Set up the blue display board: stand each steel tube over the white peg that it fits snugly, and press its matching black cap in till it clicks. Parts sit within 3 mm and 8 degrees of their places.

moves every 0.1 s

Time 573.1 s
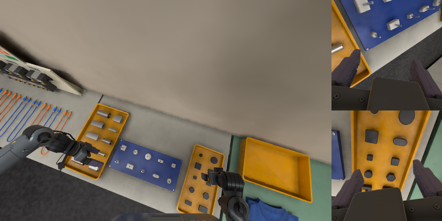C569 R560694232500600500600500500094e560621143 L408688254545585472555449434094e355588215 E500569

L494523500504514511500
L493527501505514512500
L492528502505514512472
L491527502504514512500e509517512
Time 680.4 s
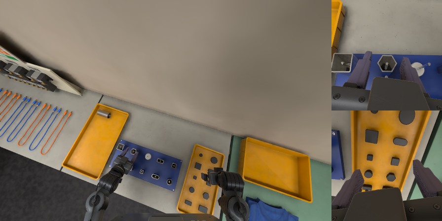C569 R560694232500600500600500500094e560621143 L447703265527568568589510455054e431625148 E500569

L490473510496514512500
L488484513496513513500
L485493517496512513500
L483499519496513513500
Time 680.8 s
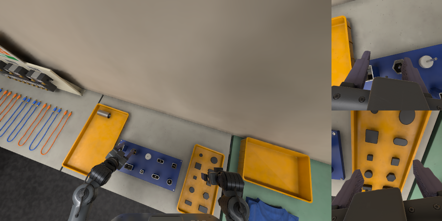C569 R560694232500600500600500500094e560621143 L442694270526577558574523437066e418628154 E500569

L478502523496512514500
L475502526496512514500
L473501529496512514500
L469501532496511514500e475513548
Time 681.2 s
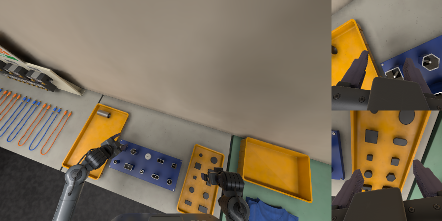C569 R560694232500600500600500500094e560621143 L431695282518585549555533423066e404635171 E500569

L467501535495510514500
L465501538495510515500
L464500539495510515500
L463501538495510515500
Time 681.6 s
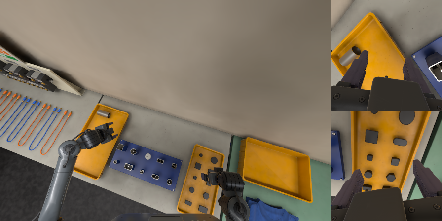C569 R560693232500600500600500500094e560621143 L416695298505591541534537413066e394638194 E500569

L464501538495510515500
L465500537495509516500
L467499535495509516500
L469500532494509515500
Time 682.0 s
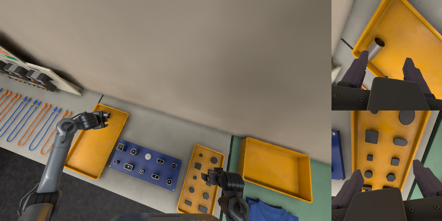C569 R560694232500600500600500500094e560621143 L400696315489593534511535407066e388635216 E500569

L472500529494508515500
L475500526494508516500
L478504522494508516500
L480510519494508515500
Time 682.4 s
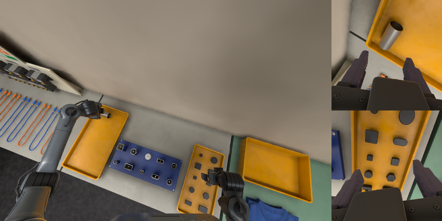C569 R560694232500600500600500500094e560621143 L389696325473592528494527404066e386629231 E500569

L483520515493508515500
L487528512493508516500
L490532508493508516500
L492531505493507514500
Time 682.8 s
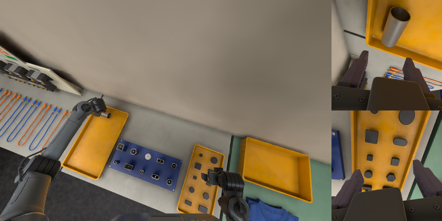C569 R560694232500600500600500500094e560621143 L382706332454586522477513403066e387624243 E500569

L495523503494506512500
L498514501495505509500
L500507500498503505500
hold
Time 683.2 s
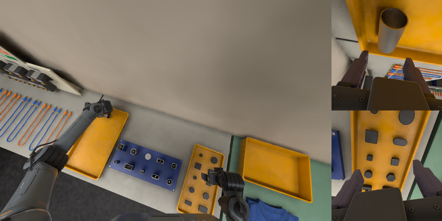C569 R560693232500600500600500500094e560621143 L379714333442579520468500405066e392624250 E500569

L501501499500500500500
hold
L502501500500500500492
L505504500
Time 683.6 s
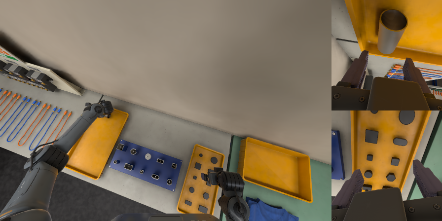C569 R560694232500600500600500500094e560621143 L380715333442579520468500405066e392624250 E500569

L508508500
L508512500
L505515499
L502518499
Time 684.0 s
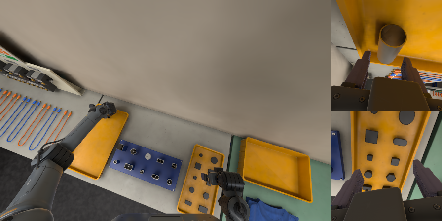C569 R560694232500600500600500500094e560621143 L383721333442579520468500405058e396625252 E500569

L500519500
L500515501
L500509500
L500504500
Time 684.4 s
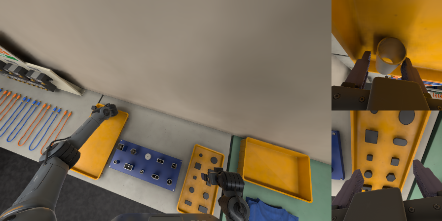C569 R560693232500600500600500500094e560621143 L383726333442579520468500405058e401626254 E500569

hold
hold
L500500500500499500460
L500500499500499500460
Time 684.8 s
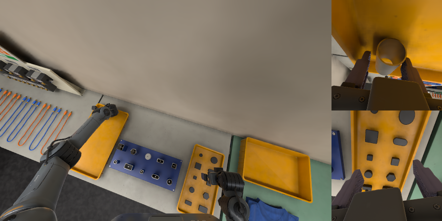C569 R560694232500600500600500500094e560621143 L383727333441579519469500405058e401626254 E500569

L500500500500500500460
hold
L500500500500500500460
L501500500500500500490
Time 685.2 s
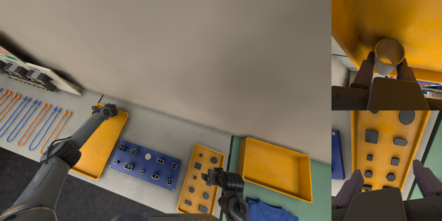C569 R560694232500600500600500500094e560621143 L383727333441579519469500405043e401626254 E500569

L500500500500500500490
L500500500500500500490
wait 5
L500494500501500499500
L501486500503499497500
L502474499507496493500
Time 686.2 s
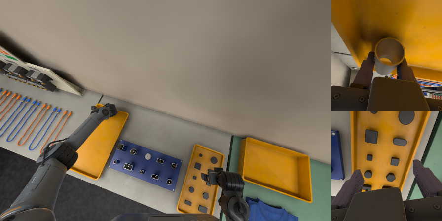C569 R560693232500600500600500500094e560621143 L383724333443580520469502405043e398626252 E500569

L505464498510494489500
L508458495511494487500
L512456492512494486500
L517455488512493486500
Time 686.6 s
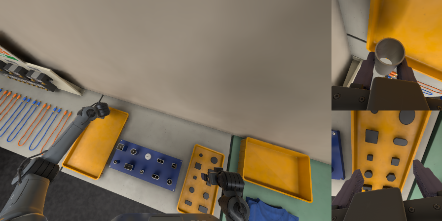C569 R560693232500600500600500500094e560621143 L387706330457585530480523405043e384625238 E500569

L520458484511493486500
L524466480510493485500e497511462
L527476476509494485500e501512461
L532488471509494485500
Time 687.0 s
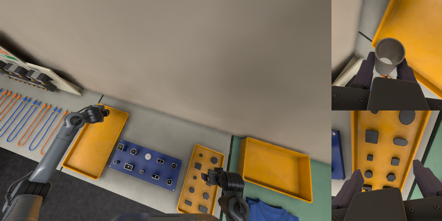C569 R560693232500600500600500500094e560621143 L398691321473587540497541409043e381628221 E500569

L536496469509493484500
L538499467508493484500
L539499465508493484500
L540499464508493484500
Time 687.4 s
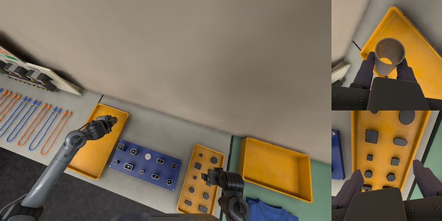C569 R560693232500600500600500500094e560621143 L414690307489586549518550416043e379628203 E500569

L540500464507494483500
L540499464506494483500
L540499464506493484500
L540499464505492484500
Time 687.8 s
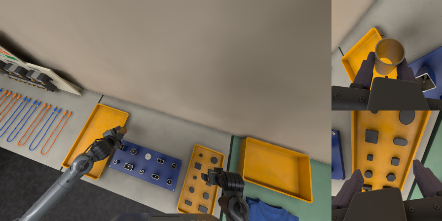C569 R560693232500600500600500500094e560621143 L432690291505582557539551423043e378624188 E500569

L539499464505492483500e515499463
L538499464504492483500
L537499464503491484500
L535498468503491484500
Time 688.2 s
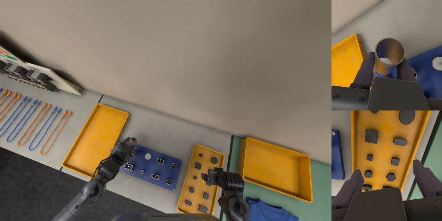C569 R560693232500600500600500500094e560621143 L449689274517576563561542433043e386624171 E500569

L533498470503490484500
L528498474502490484500
L524499477501490484500
L520500482500489485500
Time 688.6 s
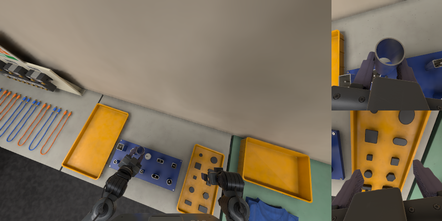C569 R560693232500600500600500500094e560621143 L462689263525568569579527445043e395622159 E500569

L517502484500488485500
L513507488500488485500
L508512492499488486500
L504512496499490489500
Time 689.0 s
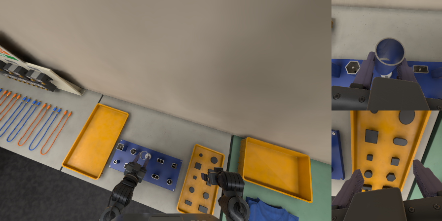C569 R560693232500600500600500500094e560621143 L468692257526563573592507461043e402621153 E500569

L502510499499492492500
L501505500
L500501500500499499500
hold
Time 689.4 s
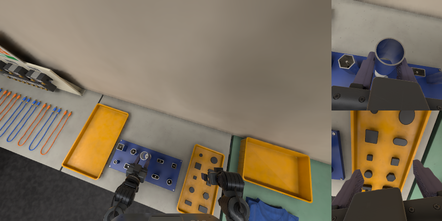C569 R560693232500600500600500500094e560621143 L468694257525562575595500468043e405622152 E500569

hold
L500510500
L500521500
L501529501
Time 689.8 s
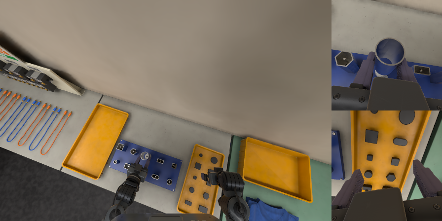C569 R560693232500600500600500500094e560621143 L468701257525562575595500468043e406623153 E500569

L500532500500499500500
L500526500
L500518500
L500512499
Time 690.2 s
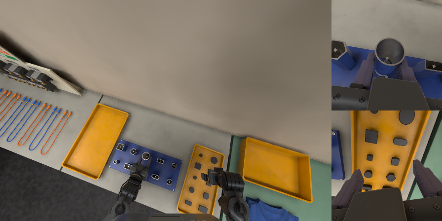C569 R560693232500600500600500500094e560621143 L468712257525562575595500469043e409628156 E500569

L500508500
L500507500
L499508500
L500508500
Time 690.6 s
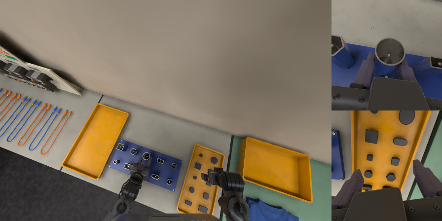C569 R560693232500600500600500500094e560621143 L468715257525562575595500469043e410629158 E500569

L500508500
L500506500
L500504500
L500502500
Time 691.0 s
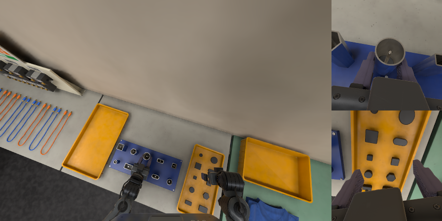C569 R560693232500600500600500500094e560621143 L468718257525562575595500469043e411630159 E500569

hold
hold
L500500500500500500516
hold
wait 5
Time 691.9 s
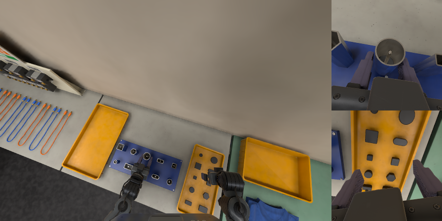C569 R560693232500600500600500500094e560621143 L468718257525562575595500469055e411630159 E500569

hold
hold
hold
L500494500
L500485500
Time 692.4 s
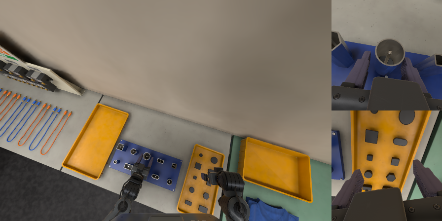C569 R560693232500600500600500500094e560621143 L468717257525562575595500469059e411630158 E500569

L500474500
L499466500
L496469499
L491477499
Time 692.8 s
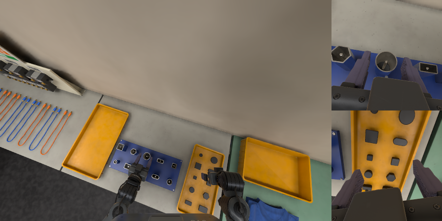C569 R560693232500600500600500500094e560621143 L468704257525562575595500469059e407625154 E500569

L483487498
L475495497
L465499496
L457500495
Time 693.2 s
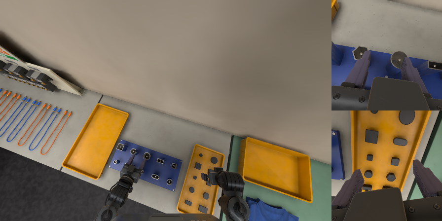C569 R560693232500600500600500500094e560621143 L457700255525562575595500469059e398619154 E500569

L452500494
L449500494
L448500494
L448500493
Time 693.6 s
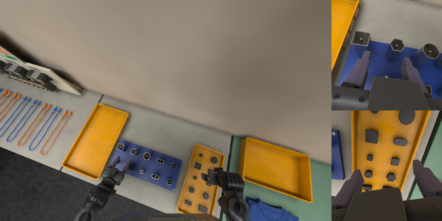C569 R560693232500600500600500500094e560621143 L435700253525562575595500469059e383607156 E500569

L448500493
L448500494
L451501494e480477511
L455501494e474477522
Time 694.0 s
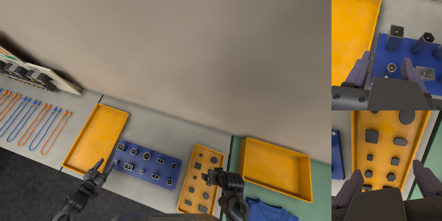C569 R560693232500600500600500500094e560621143 L412700250525562575595500469059e372595160 E500569

L462500495e469478535
L470500497e474483535
L481500498e485490524
L489500499e493495512
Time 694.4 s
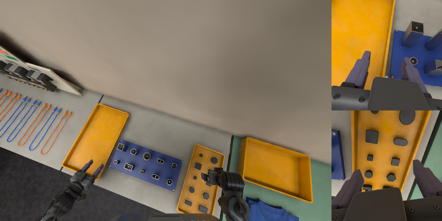C569 R560694232500600500600500500094e560621143 L398700248525562575595500469059e361588174 E500569

Le498498503
L499500499
hold
hold
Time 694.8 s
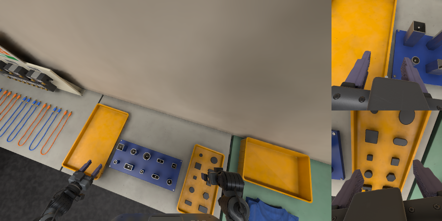C569 R560694232500600500600500500094e560621143 L397700248525562575595500469059e361587174 E500569

R500499500
R500495500e500495500 L500495501e500495501
R500488500e500487500 L500487500e500488501
R500483500e500482500 L500483500e500483500
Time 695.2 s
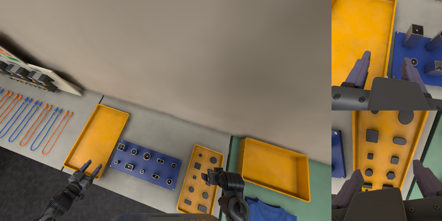C569 R563692233500600500600500500094e562620144 L400699249525562575595500469059e363586176 E500569

R500484500e500483500 L500484500e501484499
R500490500e500489500 L500490500e501490499
hold
hold
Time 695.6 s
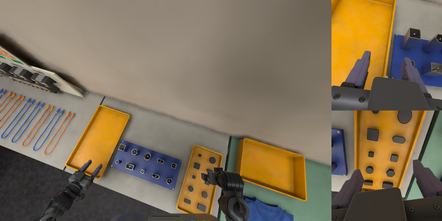C569 R564698228500600500600500499094e563625139 L401705245525562575595500468059e364592172 E500569

R500499500
hold
hold
B500502498
B500506491
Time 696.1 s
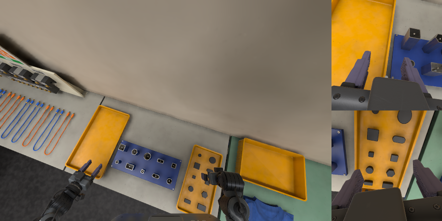C569 R564698227500600500600500499094e563625139 L401705245525562574595500468059e364591172 E500569

B499512480
B499519469
B499525459
B499530451
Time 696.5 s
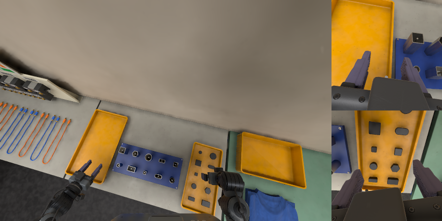C569 R561695230500600500600500498094e558622141 L398702250526562574594500467059e360588177 E500569

B498535443
B498539436
B499543431
B500545427
